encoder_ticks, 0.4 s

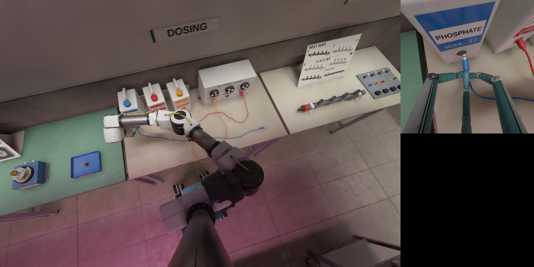R joints 74 -15 -86 55 -139 91 33, 610 198 56, 46 -24 -85, -74 -63 -23, 4, tips 0 -8 199, 0 4 199, 10 -9 184. Torso joints 429. Base. Camera 35 -22 1078, 33 -14 -93, -39 -92 0
2888,1879,1070,2670,462,3087,2423,4,0,-8,199,0,4,199,10,-9,184,429,0,0,2048

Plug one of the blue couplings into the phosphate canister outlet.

2891,1902,1087,2670,502,3064,2331,1,0,-5,198,-3,2,197,6,-9,186,429,0,0,2048
